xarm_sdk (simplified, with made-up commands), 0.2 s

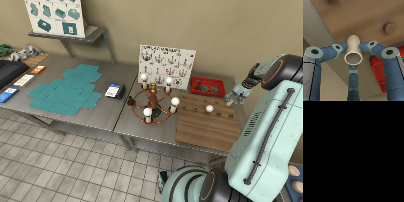R 466 -399 916, 0 0 -100, 94 34 -1, 24, tips 0 -20 146, 17 10 146, -18 10 146. Base. Head -4 54. Camera 43 205 1547, 59 -4 -81, -7 -100 0
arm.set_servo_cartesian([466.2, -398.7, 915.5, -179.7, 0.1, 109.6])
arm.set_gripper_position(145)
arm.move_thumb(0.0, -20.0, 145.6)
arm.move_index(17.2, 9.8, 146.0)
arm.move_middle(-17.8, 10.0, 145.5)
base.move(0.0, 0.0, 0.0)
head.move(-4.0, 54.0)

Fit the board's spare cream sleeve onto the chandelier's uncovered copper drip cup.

arm.set_servo_cartesian([466.2, -398.7, 924.5, -179.7, 0.1, 109.6])
arm.set_gripper_position(58)
arm.move_thumb(0.0, -11.8, 141.8)
arm.move_index(5.4, 2.8, 140.1)
arm.move_middle(-5.5, 2.8, 139.3)
base.move(-0.1, 0.0, 0.0)
